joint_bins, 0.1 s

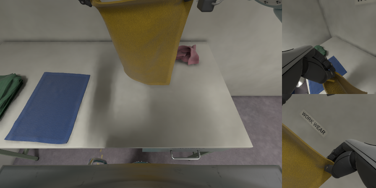R joints 78 41 -50 128 35 -82 55, 517 -118 1273, 55 16 -82, 79 23 57, 0, tips 12 45 122, 20 54 125, 4 57 125. L joints 136 13 -112 89 95 -103 151, 513 126 1273, 34 -6 -94, -17 -99 0, 0, tips 13 -44 123, 21 -51 124, 3 -55 126. Torso joints 382. Base. Head 0 57. Camera 114 -1 1424, 54 0 -84, 0 -100 0

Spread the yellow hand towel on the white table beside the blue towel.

128 128 128 128 128 128 128 0 128 128 128 128 128 128 128 128 128 128 128 128 128 128 128 128 0 128 128 128 128 128 128 128 128 128 128 128 128 128 128 128
